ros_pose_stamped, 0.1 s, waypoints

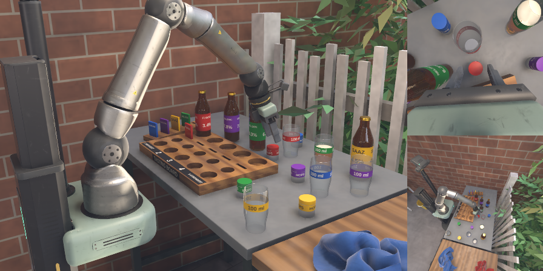R 601 16 83, 33 -8 -94, -26 -97 -1, 57. Base. Camera -235 -1000 522, 47 83 -32, 86 -50 -3
pose: {position: {x: 0.6006, y: 0.0157, z: 0.0834}, orientation: {x: 0.977, y: -0.129, z: 0.171, w: 0.020}}
gripper: {position: 0.0573}
base: {forward: 0.0000, left: 0.0000, turn_left: 0.000}

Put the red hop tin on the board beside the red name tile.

pose: {position: {x: 0.5996, y: 0.0169, z: 0.0614}, orientation: {x: 0.977, y: -0.129, z: 0.171, w: 0.020}}
